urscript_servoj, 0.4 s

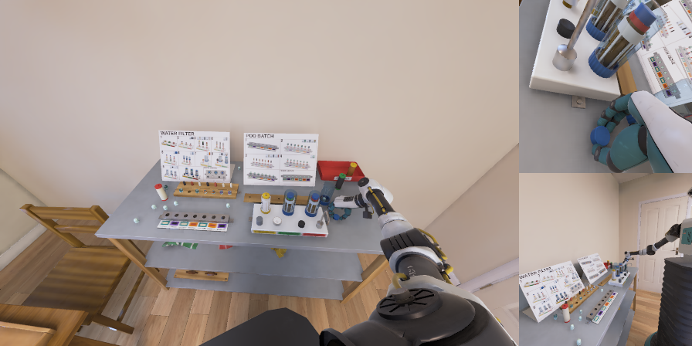R joints 20 50 49 83 -69 -75, 401 -580 16, 0 0 -100, 82 57 0, 24, tips 15 28 124, 24 67 125, 6 67 125, -10 42 58, -21 41 53. Torso joints 461. Base. Head -22 40. Camera 69 -39 723, 71 -29 -64, -38 -93 0
servoj([0.3446, 0.8765, 0.8492, 1.4458, -1.1971, -1.3065])
rq_move(191)
set_thumb([0.015, 0.028, 0.124])
set_index([0.024, 0.067, 0.125])
set_middle([0.006, 0.067, 0.125])
set_ring([-0.010, 0.042, 0.058])
set_little([-0.021, 0.041, 0.053])
set_torso([0.461])
set_base([0.000, 0.000, 0.0000])
set_head([-0.3857, 0.6984])

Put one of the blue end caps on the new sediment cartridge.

servoj([0.1862, 1.0318, 1.1346, 1.5698, -1.1855, -1.0983])
rq_move(231)
set_thumb([0.016, 0.034, 0.123])
set_index([0.023, 0.064, 0.125])
set_middle([0.006, 0.064, 0.124])
set_base([0.000, 0.000, -0.0002])
set_head([-0.3872, 0.6976])
